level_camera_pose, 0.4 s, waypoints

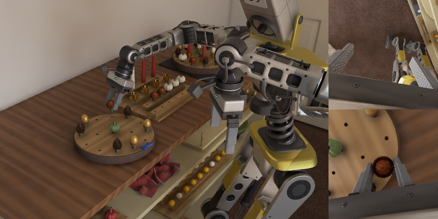R -178 824 1503, -32 91 -27, -65 0 76, 39. L 158 558 885, 0 100 0, -18 0 98, 110. Base. Camera 914, 2 49 87, 100 -3 0
R455706626468591473435500576039 L539639471500600500482500598110 B500500500

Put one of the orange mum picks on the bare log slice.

R456711626468591473436500577000
